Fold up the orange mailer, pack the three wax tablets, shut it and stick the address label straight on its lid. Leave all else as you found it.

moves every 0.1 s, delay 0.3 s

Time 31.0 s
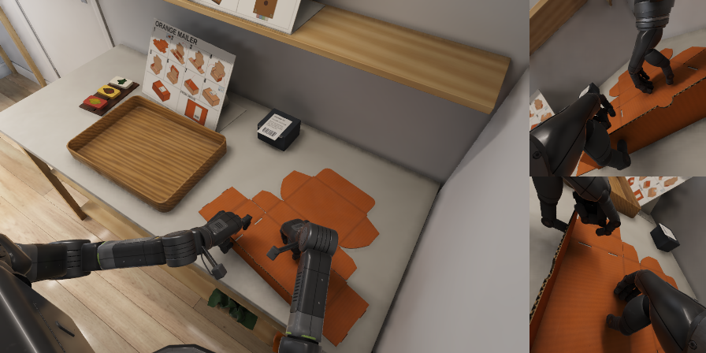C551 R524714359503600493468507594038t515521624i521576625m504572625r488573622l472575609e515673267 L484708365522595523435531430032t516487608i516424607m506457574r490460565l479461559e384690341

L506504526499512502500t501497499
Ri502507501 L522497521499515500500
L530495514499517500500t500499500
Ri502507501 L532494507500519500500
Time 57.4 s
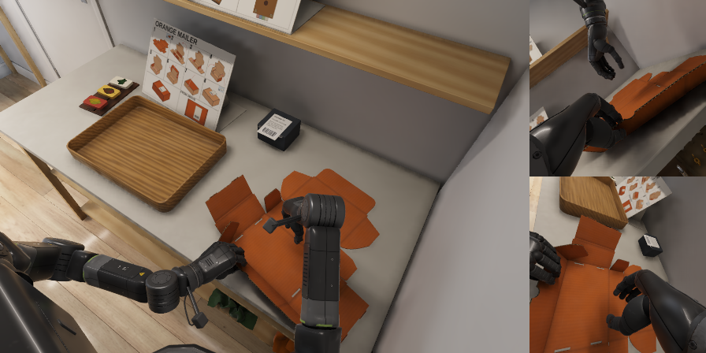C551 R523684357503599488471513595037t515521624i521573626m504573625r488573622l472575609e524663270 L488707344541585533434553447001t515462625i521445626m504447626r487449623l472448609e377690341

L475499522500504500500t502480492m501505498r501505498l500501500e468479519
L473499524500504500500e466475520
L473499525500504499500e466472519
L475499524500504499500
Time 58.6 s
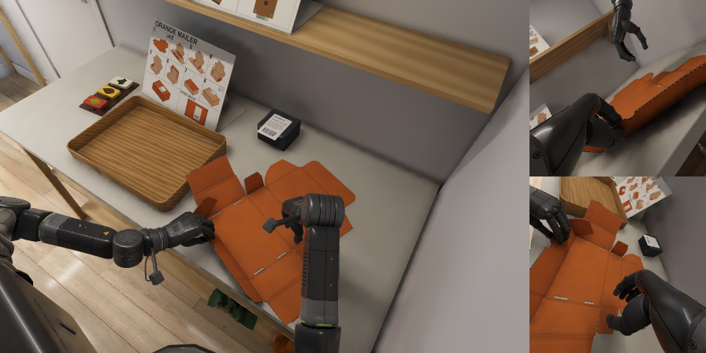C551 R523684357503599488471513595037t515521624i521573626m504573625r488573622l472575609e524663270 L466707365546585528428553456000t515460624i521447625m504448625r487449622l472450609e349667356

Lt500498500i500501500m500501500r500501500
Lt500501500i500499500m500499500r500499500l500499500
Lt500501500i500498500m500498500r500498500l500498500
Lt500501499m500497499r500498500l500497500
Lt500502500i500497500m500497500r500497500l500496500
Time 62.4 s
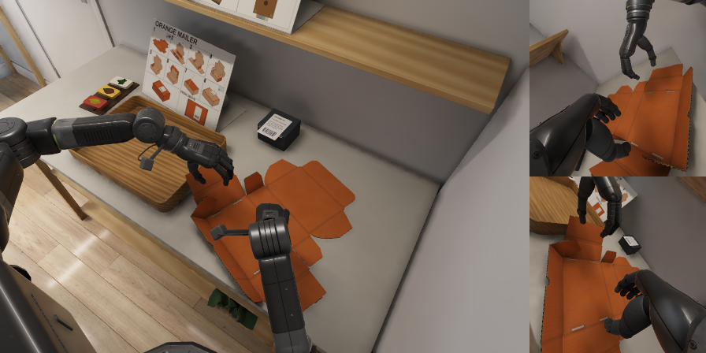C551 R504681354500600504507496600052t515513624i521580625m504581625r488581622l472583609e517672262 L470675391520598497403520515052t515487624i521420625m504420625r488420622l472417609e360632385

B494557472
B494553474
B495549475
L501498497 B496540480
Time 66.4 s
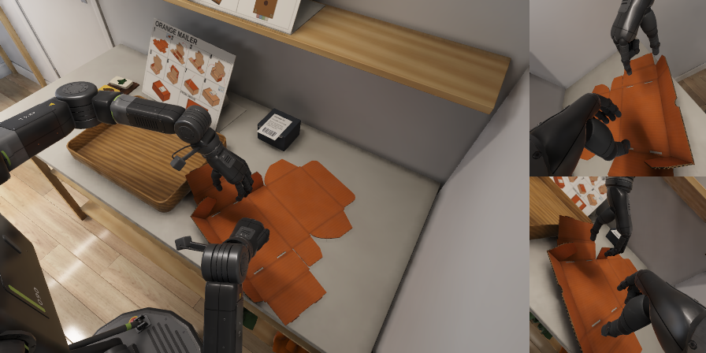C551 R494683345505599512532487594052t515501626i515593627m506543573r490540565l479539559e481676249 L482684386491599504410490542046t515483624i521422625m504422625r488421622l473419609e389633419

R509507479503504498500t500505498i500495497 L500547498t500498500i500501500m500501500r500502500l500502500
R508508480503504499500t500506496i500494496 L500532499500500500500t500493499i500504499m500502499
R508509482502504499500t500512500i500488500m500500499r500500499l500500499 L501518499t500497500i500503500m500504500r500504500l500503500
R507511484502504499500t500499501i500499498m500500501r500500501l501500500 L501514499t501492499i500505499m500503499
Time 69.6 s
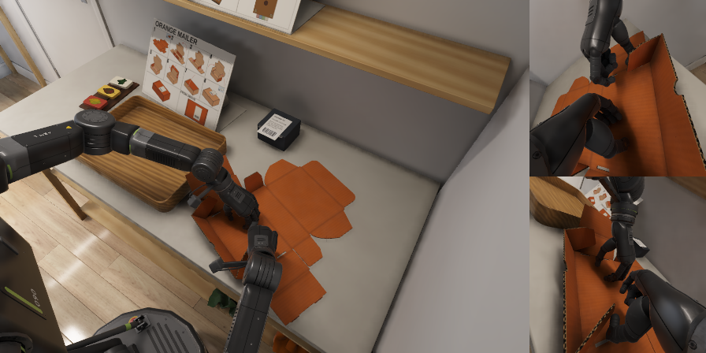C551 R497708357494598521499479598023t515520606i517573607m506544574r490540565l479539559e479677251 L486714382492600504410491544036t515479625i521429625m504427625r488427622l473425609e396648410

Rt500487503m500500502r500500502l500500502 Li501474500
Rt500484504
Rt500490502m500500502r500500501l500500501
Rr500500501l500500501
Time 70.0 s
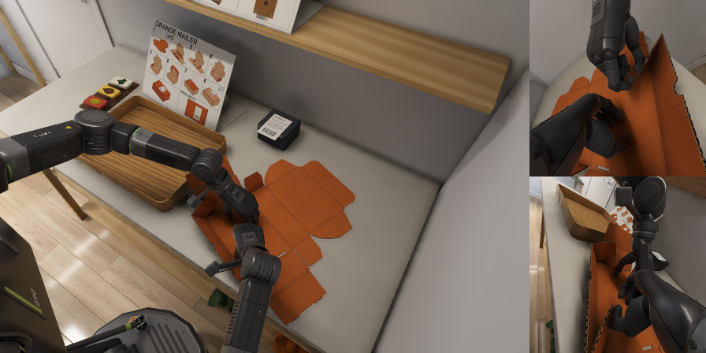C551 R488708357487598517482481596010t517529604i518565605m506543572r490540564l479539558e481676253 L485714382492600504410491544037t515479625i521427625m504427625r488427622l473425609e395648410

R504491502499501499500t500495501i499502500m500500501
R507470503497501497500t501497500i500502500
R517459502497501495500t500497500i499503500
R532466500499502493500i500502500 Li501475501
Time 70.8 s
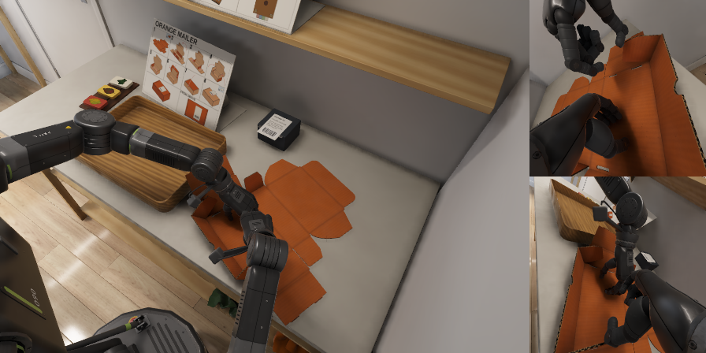C551 R497694357496599515483484597031t517513608i516575607m506543574r490540566l479539559e486670255 L485714382492600504410491544037t515479625i521427625m504427625r488427622l473425609e395648410

R553517494503502494500
R551523495503502494500 Li500476500m499493503
R546530497502502494500i500501500
R539535501502502495500
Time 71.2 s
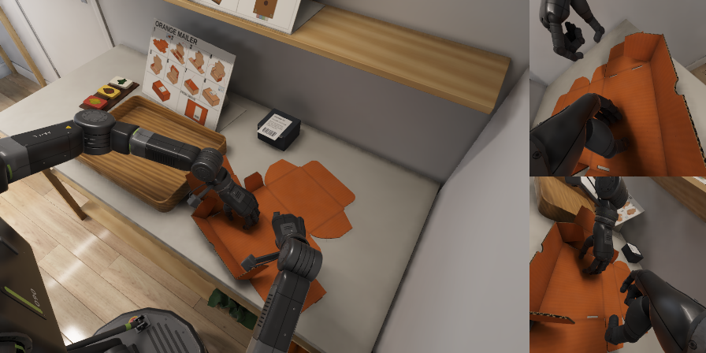C551 R519694355506598520485482597029t516517607i516577607m506543574r490540566l479539559e489666255 L485714382492600504410492544037t515479625i521428626m504427626r488427622l473425609e395648410

R530538504502502495500 Li500475500
R522539505501502496500
R513534505500501497500 Lm500493502
R506524504
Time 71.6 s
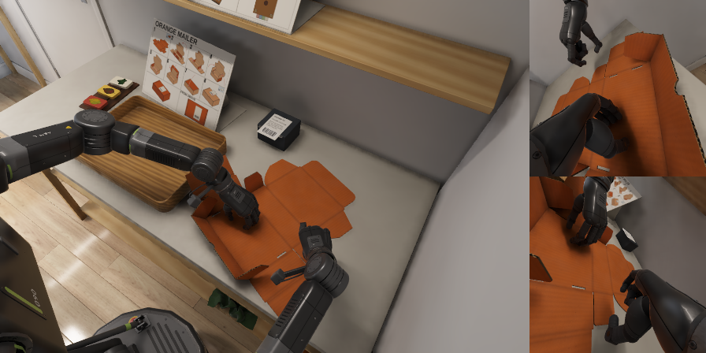C551 R537706354514596523485479597029t516517607i516578607m506543574r490540566l479539559e489666260 L486714382493600504410492544036t515479625i521428626m503427626r488427622l473425609e395648410

R503513502
R502506501
Li499475499
Rt499499500
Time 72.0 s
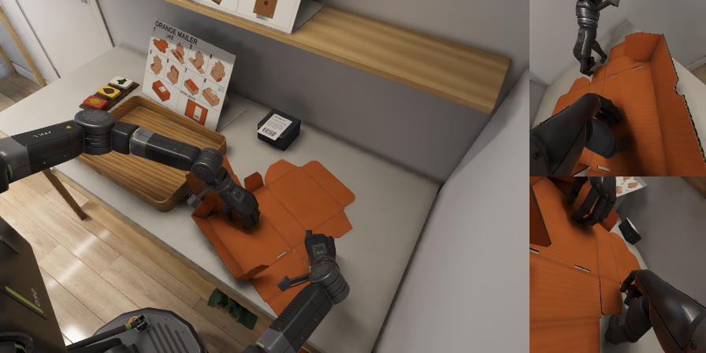C551 R541718356517596523486479597029t516517607i516578607m506543574r490540566l479539559e487668266 L486714382493600504410492544037t515479625i521428626m504427626r488427622l473425609e395648410

R501502501500500500500
Lm500494502
Li499477500
R501502502
R499502504t500499500 Li500478500
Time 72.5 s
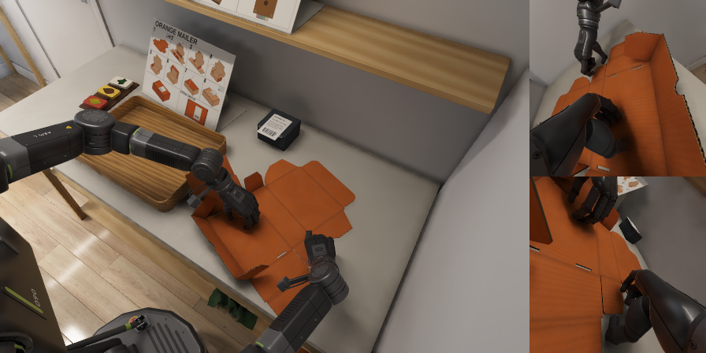C551 R541718356518596523486479597029t516516607i516578607m506543574r490540566l479539559e487668267 L486714382493600504410492544037t515479625i521426625m504427625r488427622l473425609e395648410

R496501507 Li500478501
R495500509 Li500479501
R495500508
R496501507t503501500
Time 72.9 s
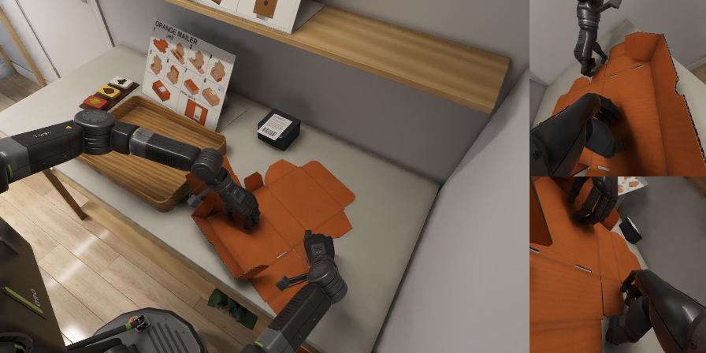C551 R540718356518596523486479597030t515516607i516578607m506543574r490540566l479539559e487668267 L486714382493600504410492544038t515479625i521426625m504427625r488427622l473425609e395648410

R496499507 Lm500494502
R497494507t504503499 Li500478501
R496489507t505504498
R495483509t506504498 Lm500494502
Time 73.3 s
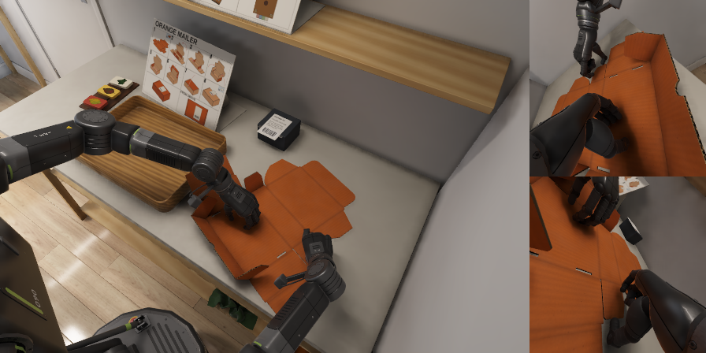C551 R540718357518596523486480597032t513514608i516578607m506543574r490540566l479539559e486669267 L486714382492600504410491543037t515479625i521427625m504427625r488427622l473425609e395648410

R493481512t506505497
R491480515 Lm500495502
R490485516t507506497
R492494513
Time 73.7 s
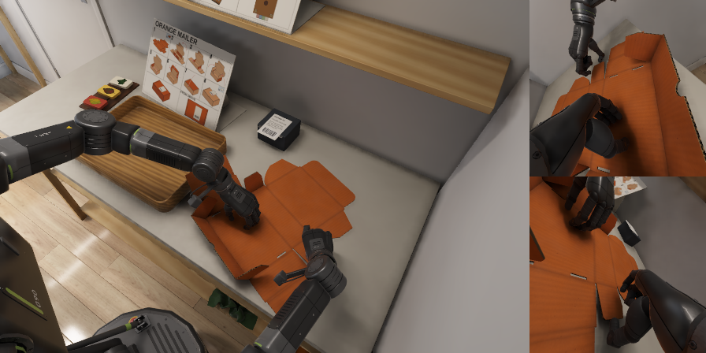C551 R539713358518596523486480597032t513513608i516578607m506543574r490540566l479539559e487668266 L486714382492600504410491543037t515479625i521428625m504427626r488427622l473425609e395648410

R497506505
R504518496
R508528490t506500499 Lm500496501
R507532491
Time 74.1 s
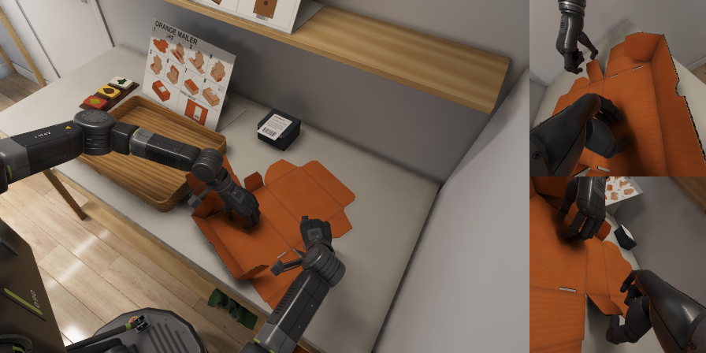C551 R537706360519596523486480597028t515518606i516578607m506543574r490540566l479539559e489666266 L486714382493600504410492543037t515479625i521427626m504426626r488427622l473425609e396648410

R504527496t505499499 Li500478500m500496501
R501515500
Rt502498500 Lm500497501
hold
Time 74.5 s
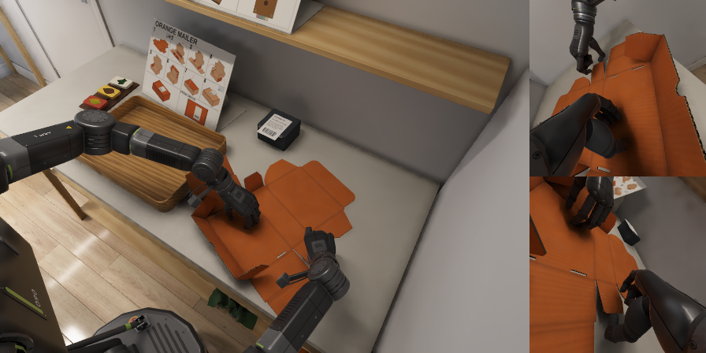C551 R541716356518596523485480597027t518519606i516578607m506543574r490540566l479539559e488667266 L486714382493600504410492543037t515479625i521428626m504427626r488427622l473425609e395648410

Rt501498500
Rt498498500
Rt496499500 Li500479500m500498501
R499501507
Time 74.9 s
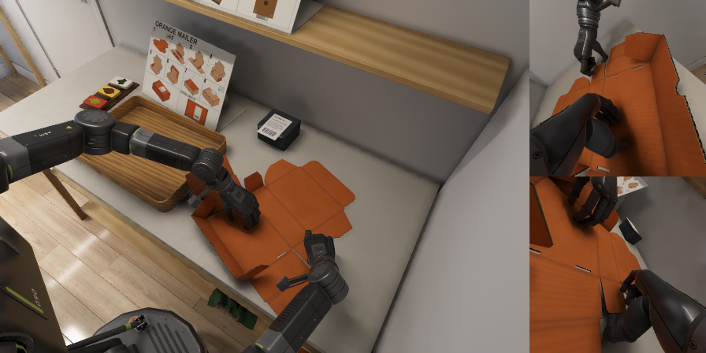C551 R540718356517596523486479597028t520517606i516578607m506543574r490540566l479539559e487668266 L486714382493600504410492543037t515479625i521427625m504426625r488427622l473425609e395648410

R496500516t498501500i500498500 Lm500499501
R494493519501500500500t499503500
R493485515502500500500t500501500i500499500 Li500479501
R493478511503502500500t500502500i500499500
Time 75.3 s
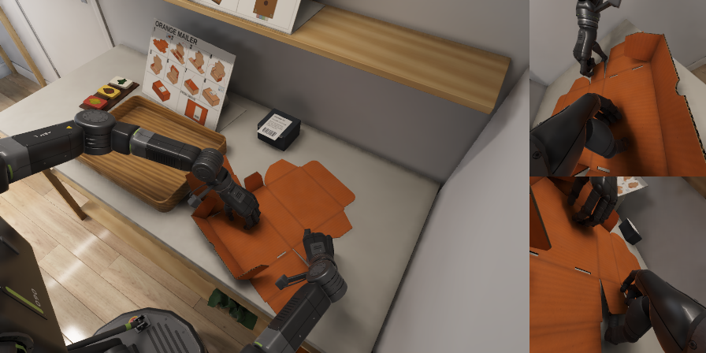C551 R540718357518596523486479597029t517517607i516578607m506543574r490540566l479539559e487669267 L486714382493600504410492543037t515479625i521427625m504426625r488427622l473425609e395648410

R493476511504504501500t501507498i501494498m500500498r500500498l500500499
R491478514506504501500t501513497i502488497m500500497r500500497l501500497
R488483517508504501500t501516495i502486495m500500497r500500497
R486490519508505501500t501513496i501490496m500500497r500500497l501501497
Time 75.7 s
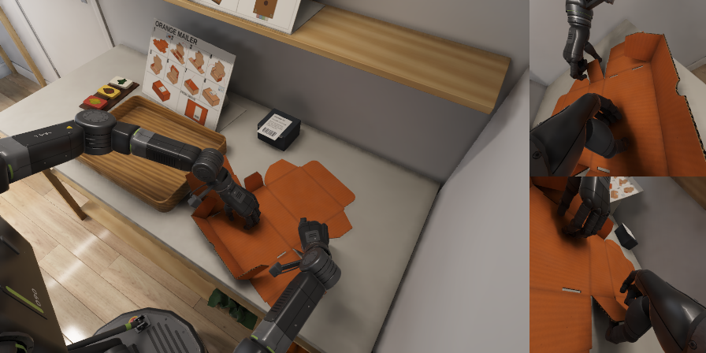C551 R536711363518595526488476596027t516518607i516576607m506543574r490540566l479539559e486668268 L486714382493600504410492544037t515479625i521428625m504427625r488427622l473425609e396648410

R485495520509506501500i501494498m500500497r500500497l501501498 Lm500499502
R486502520509507501500t501502500i500499501m500500497r500500497l500500498
R486507519509507500500m500500497r500500497l500500498
R486515519509507500500t501502501i501494500m500500497l500500498
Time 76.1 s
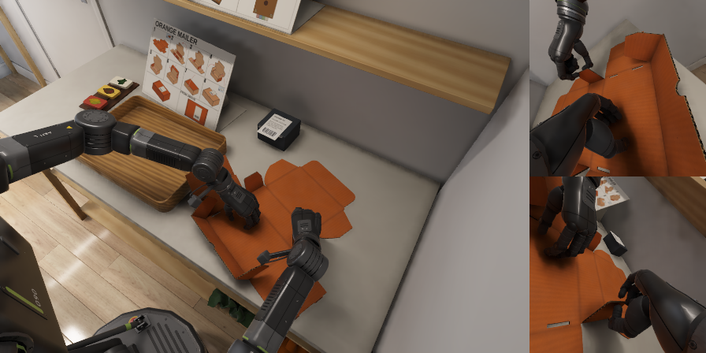C551 R531704371519592535495466594003t517534602i519561602m506543570r490540562l479540556e484671267 L486714382493600504410492543037t515479625i521427625m504427625r488427622l473425609e396648410

R487522517509506500500t501509498i501491499m500500497r500501497l500501498 Li500480501m499499501
R492518511506504500500t500495503i499503504m500500503r500500502l500500502
R498508505t499492505r500500508l500499507
Rt499488505m500500504
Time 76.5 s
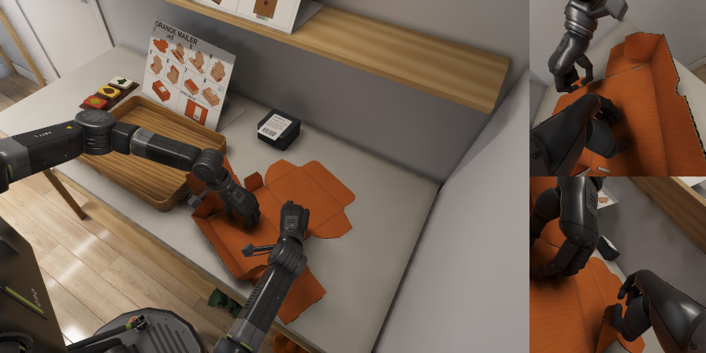C551 R525708379523587545504453588000t518536603i519558603m506543566r490540559l479540553e478677269 L486714382493600504410492544037t515479625i521428625m504427625r488427622l473425609e396648410

R502500500t500492503i499503501m500500502r499501504
R508486493497497502500t500492501i499503500m500500502r500500501 Lm500500502
R516468483493494504500m500500502
R520462471490492505500t500495499i499505500m500500502 Li500481502
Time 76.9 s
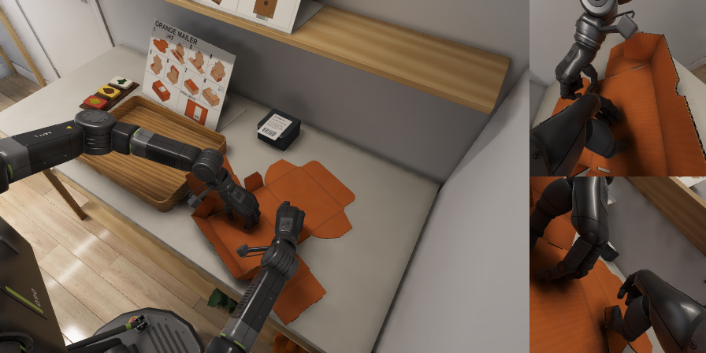C551 R523711381524585547506450586008t517530607i518562607m506543570r490540566l479539559e474680270 L486714382493600504410492544037t515479625i521428625m504427625r488427622l473425609e396648410

R518468464490492506500t500500499m500500502
R516480457491492506500t500500499i500505500m500500502 Lm500499501
R513492454492492506500i500503500
R511502449492493506500t499497500i499504500
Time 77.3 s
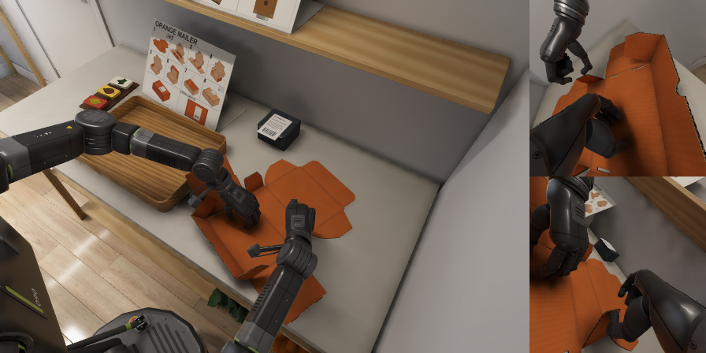C551 R528699372516590540501459591017t517523607i517567608m506543572r490540566l479539560e481674266 L486714382493600504410492544036t515479625i521429626m504428626r488427622l473425609e396648410

R508508447493494505500t499499500i499502500 Li501479500
R506514447493494505500t499495500i499505500
R504518450493494505500t500498500i500502500e501494470 Lm500499500
R501523457494495504500t500495500i500504500
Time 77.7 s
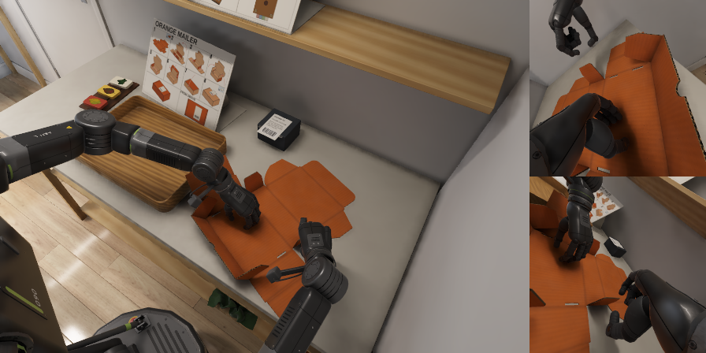C551 R532696351505595531494470595020t517522607i517571608m506543574r491540566l479539560e488668256 L486714382493600504410492543036t515479625i521429626m504428626r488427622l473425609e396648410

R498530466496496503500t500499500i500501500
R497536475497498501500t499497500i499503500 Li500479501
R497539482498498500500
R498532490t500498500i500502500
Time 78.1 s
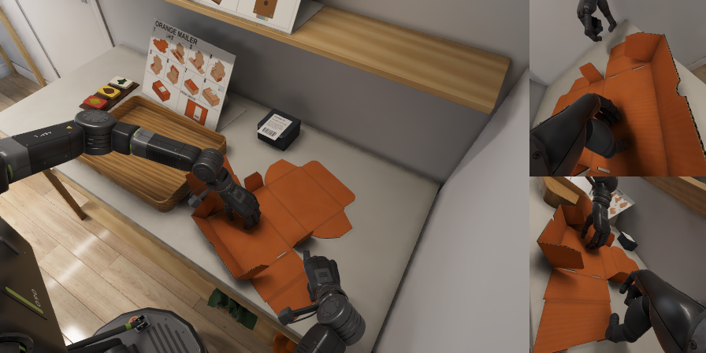C551 R533704331498597523488477597026t516518607i516575608m506543574r491540566l479539560e488667243 L486714382493600504410492543036t515479625i521428625m504428625r488427622l473425609e396648410

R499520497
R500509501 Li501478501
R501504502
hold
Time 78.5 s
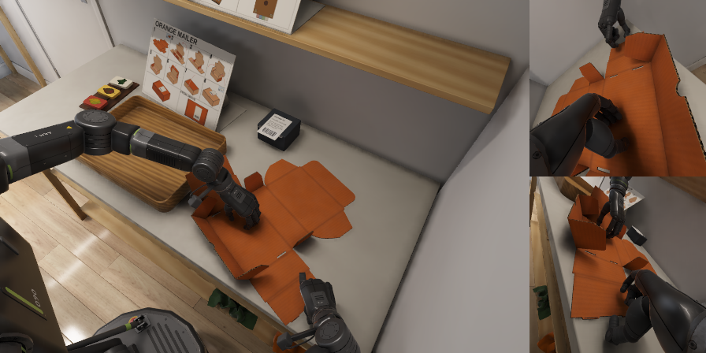C551 R531717324497598521486478597029t516516607i516578608m506543574r491540566l479539560e484670239 L486714382493600504410492543036t515479625i521428625m504427625r488427622l473425609e396648410

hold
R499502505
R497501507
R495501509
R495501509
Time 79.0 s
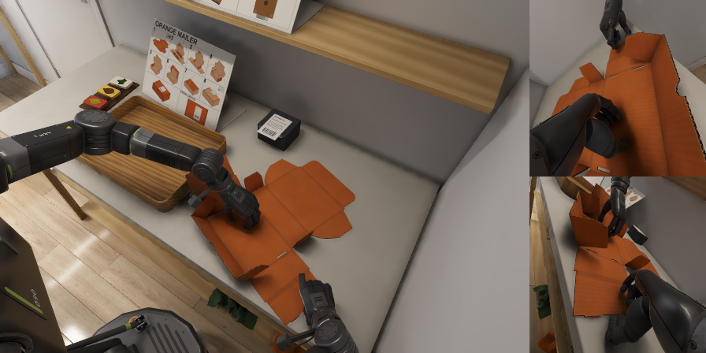C551 R531718324498598521486479597029t516516607i516578608m506543574r491540566l479539560e484671239 L486714382493600504410492543036t515479625i521428625m504427625r488427622l473425609e396648410

R495501509500500501500
R496501508 Li501477500
R496497508t503503499
R496493508t503504499
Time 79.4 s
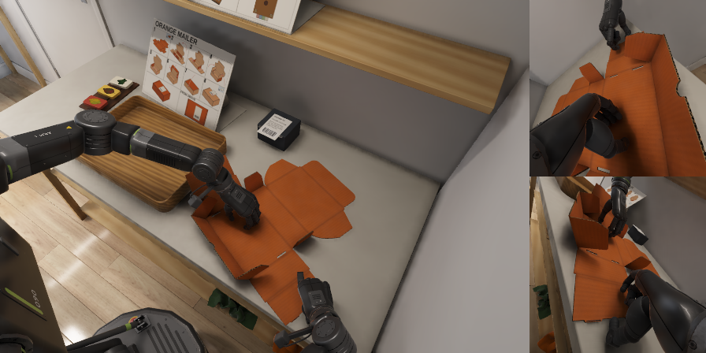C551 R530718325498598521486479597032t514514607i516578608m506543574r491540566l479539560e483671240 L486714382493600504410491543036t515479625i521428625m504428625r488427622l473425609e396648410

R496489509
R495486510t505505498
R494484512t505506497 Li501476501
R492483514
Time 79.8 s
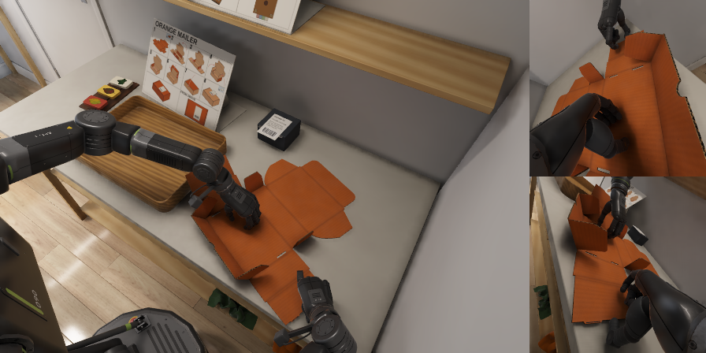C551 R530716325498598520486480597033t513513608i516578608m506543574r491540566l479539560e484671239 L486714382492600504410491543036t515479625i521429625m504428625r488427622l473425609e396648410

R490484516t505507497 Lm499498501
R489487518t505506497
R491495515t505506497
R495503510 Li501477501
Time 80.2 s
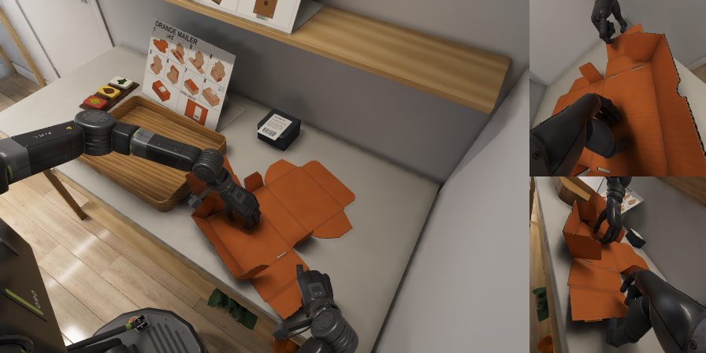C551 R529709327498598520486480597031t515515607i516578608m506543574r491540566l479539560e485669239 L486714382492600504410491543036t515479625i521428625m504428625r488427622l473425609e396648410

R501512500t502501499 Lm500499501
R506518493 Li501478501
R509523490t500497501
R508524491t500497501
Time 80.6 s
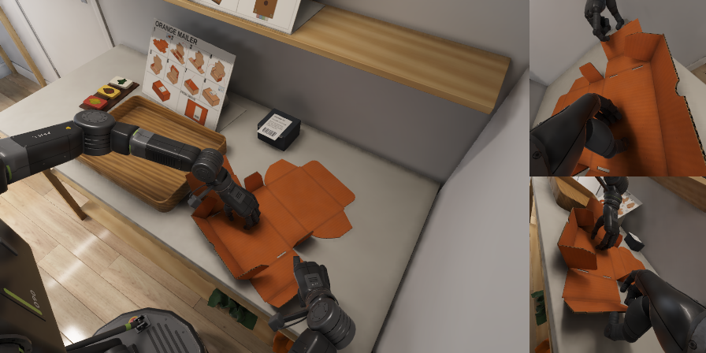C551 R527705330498598520486480597024t519521605i516578608m506543574r491540566l479539560e486668239 L486714382493600504410492543037t515479625i521427625m504427625r488427622l473425609e396648410

R505524495t499497501 Li501478501m500499501
R503522497t499497501
R502514499
R502506501t499498500
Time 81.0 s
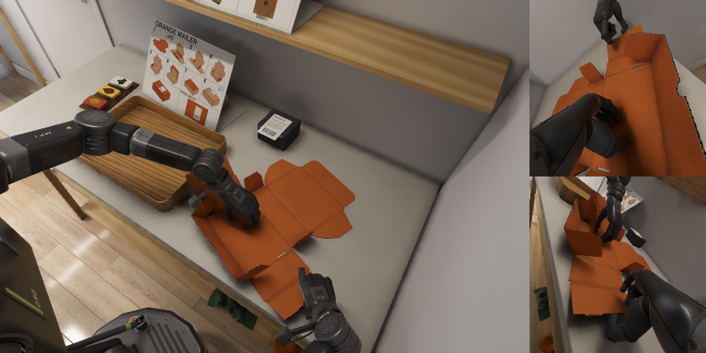C551 R531713325497598521486479597027t518518606i516578608m506543574r491540566l479539560e485669239 L486714382493600504410492543036t515479625i521428625m504427625r488427622l473425609e395648410

Rt499500500 Li501479501
R501501501t499500500 Lm500500501
R500500502
R498500510
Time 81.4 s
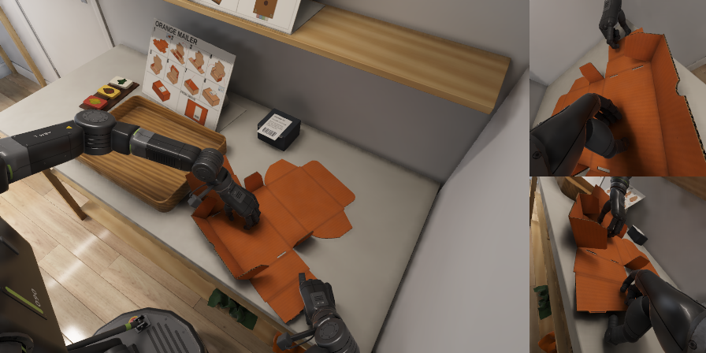C551 R531718324497598521486479597030t517516607i516578608m506543574r491540566l479539560e484671239 L486714382493600504410492543037t515479625i521427625m504427625r488427622l473425609e395648410

R495499518
R494489518
R494477514 Li500479501
R492465514
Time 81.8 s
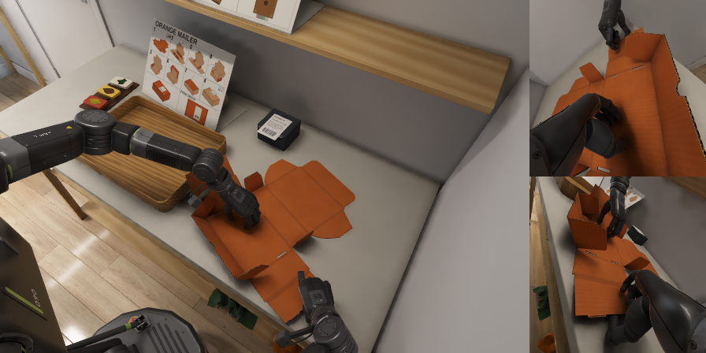C551 R530718326497598521486479597030t516516607i516578608m506543574r491540566l479539560e484671240 L486714382493600504410492543036t515479625i521428625m504427625r488427622l473425609e396648410

R490459516e509489498
R485455523501500501500e509489502
R481457530502500501500t500501500e508492509
R475463538503500501500
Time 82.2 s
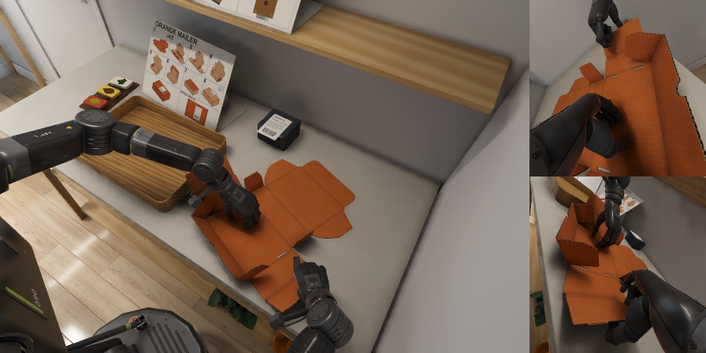C551 R527707332497598521486479597030t516516607i516578608m506543574r491540566l479539560e485670241 L486714382493600504410492543036t515479625i521428625m504428625r488427622l473425609e396648410

R472470542503500501500t501500500 Li500478501
R470481543503500501500t500503499i500497499l500500499
R469490545503500501500t501507499i501492498m500500497r500500497l500500497
R470500542504500501500t501511498i502489497l501500497
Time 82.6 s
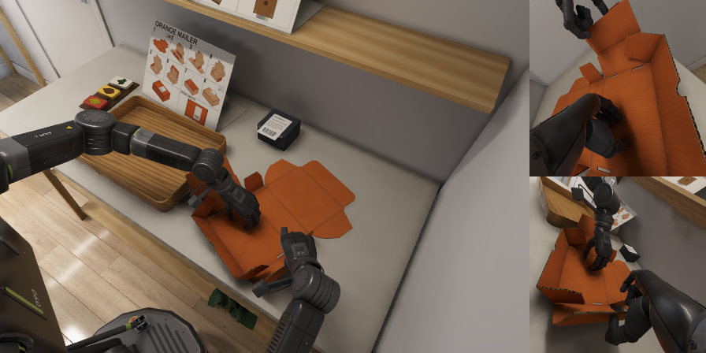C551 R518690345497597524486476596030t516516607i516578608m506543574r491540566l479539560e489666245 L486714382493600504410492543036t515479625i521428625m504428625r488427622l473425609e396648410

R474505537505500500500t501506499i501495499m500500497r500500497 Lm500499500
R484506523t501498500i499504502m500500503r500500502l500500502
R496501508t500493501i498508503l500500502
R506490496498500500500t499491501i499507501
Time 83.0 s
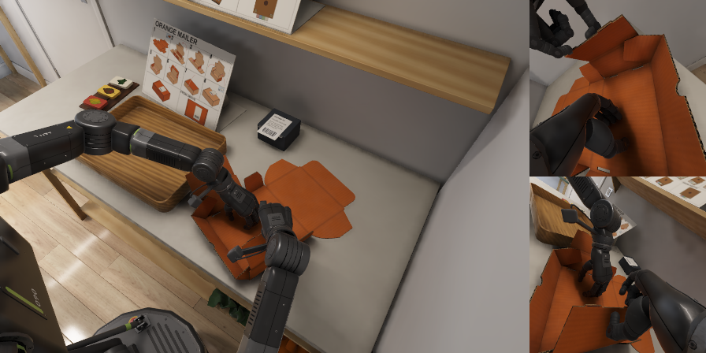C551 R505686362496596529486471595018t516523606i518569605m506543571r491540563l479539557e488669256 L486714382493600504410492543036t515479625i521428625m504427625r488427622l473425609e396648410

R512480489495500499500t500493501l500500501
R518478486494499496500t500495501i500502500
R522483485493497492500t500497500
R531489485493496488500t500500499
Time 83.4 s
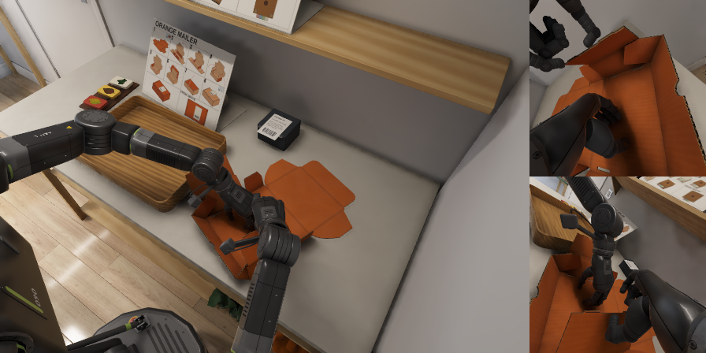C551 R503684365496596528486471595029t516516607i516576608m506543574r491540565l479539559e487670259 L486714382493600504410492543037t515479625i521428625m504427625r488427622l473425609e396648410

R536492488494495487500t500502499
R526497493496496491500t500502499 Lm500500501
R511499498
Rt500501500
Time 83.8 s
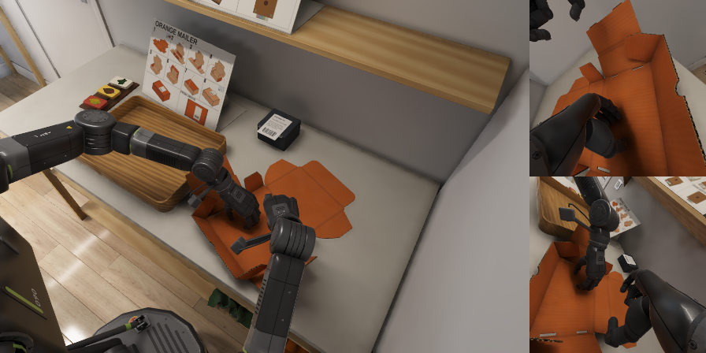C551 R513677358509598520479483596031t516514607i516577608m506543574r491540566l479539559e492662258 L486714382493600504410492543037t515479625i521428625m504427625r488427622l473425609e396648410

hold
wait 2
R502501502
R503502503 Li500478501
hold
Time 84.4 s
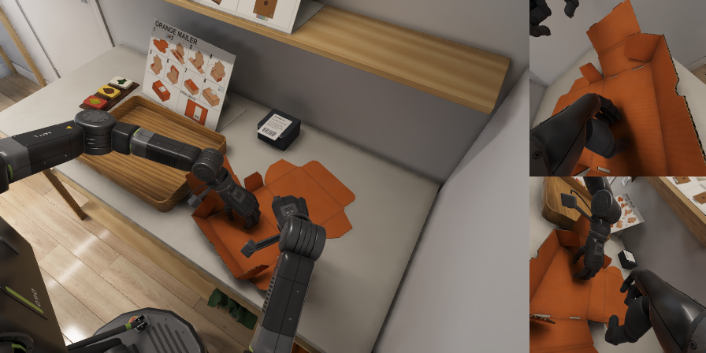C551 R518677357514597518476486596029t516516607i516577608m506543574r491540566l479539559e494659259 L486714382493600504410492543036t515479625i521428625m504427625r488427622l473425609e396648410

Lm501500500
hold
hold
Rt500499501i500501502m500500501 Lm499500500
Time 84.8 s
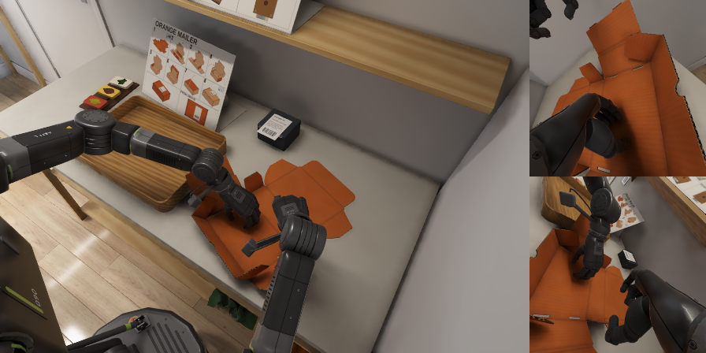C551 R518677357513597518476486596029t516516607i516577608m506543574r491540566l479539559e494659259 L486714382493600504410492543036t515479625i521428626m504427626r488427622l473425609e396648410

Rt501495508i500507510m499501512r499500503l500500501 Lm499500500
Rt502486515i501517516m498512532r499502527l501498514
Rt498478514i503522513m498540546r497526551l499510538
Rt498479508i505516506m499559536r497553551l494542546 Li501477500
Rt499487502m500542518r497563527l492564527
Rt500495500i502504500m500523502r500542505l495551505
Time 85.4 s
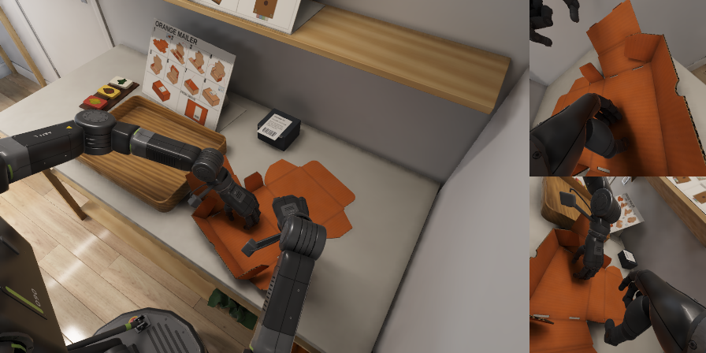C551 R518677357514597518476486596048t518507619i516591622m505548598r490539583l479537568e494659259 L486714382493600504410492543036t515479625i521428626m504427625r488427622l473425609e396648410

Rt500498499m500511499r501519497
Rl500507497
Rl500504498
Rm500501500r500501500l500504498 Li500478501
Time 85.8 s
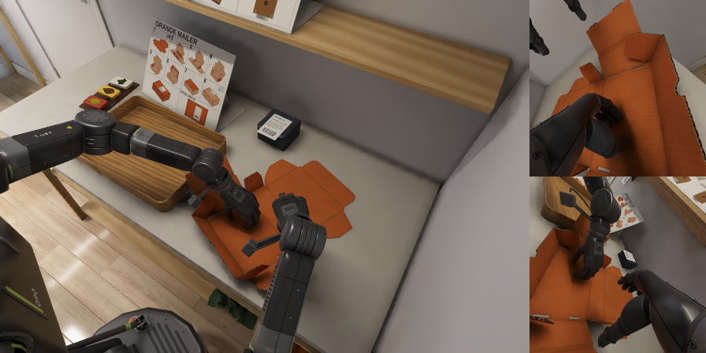C551 R518677357513597518476486596096t516489624i521605624m504600626r487603623l472598605e494659259 L486714382493600504410492543036t515479625i521427625m504427625r488427622l473425609e396648410

R504501502500500499500t500502501i500498501m500497500r500498500l500501500
R509501503499498497500
R512501504499497496500t500504501i500496501m500495500r500495500l500497502
R514502504499496496500t500507502i500498501m500500501
